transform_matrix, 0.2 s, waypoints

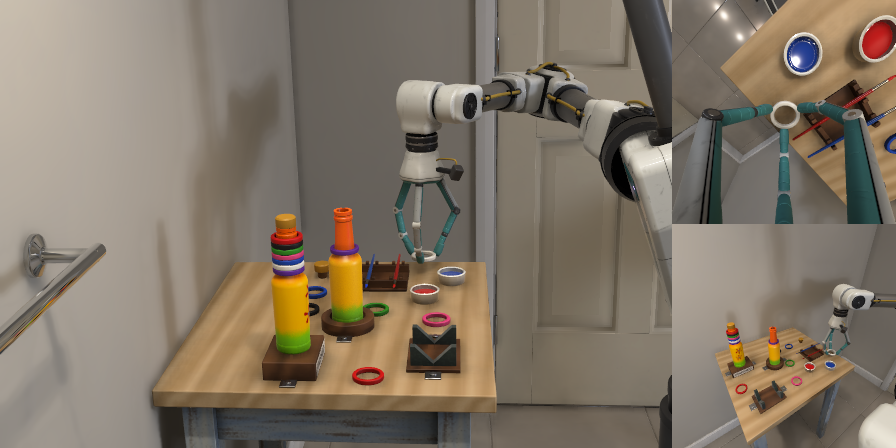R 486 -287 32, 0 0 -100, 91 42 0, 41, tips 0 -26 199, 25 15 199, -22 13 199. Camera 337 1419 636, 17 -94 -30, -98 -17 -5
matrix: -0.422 0.907 0.002 0.486 0.907 0.422 0.001 -0.287 0.000 0.002 -1.000 0.032; gripper: 0.041; thumb: 0.000 -0.026 0.199; index: 0.025 0.015 0.199; middle: -0.022 0.013 0.199

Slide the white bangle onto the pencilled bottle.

matrix: -0.423 0.906 0.002 0.488 0.906 0.423 0.000 -0.247 -0.001 0.002 -1.000 0.090; gripper: 0.027; thumb: 0.000 -0.014 0.196; index: 0.009 0.005 0.194; middle: -0.007 0.005 0.195
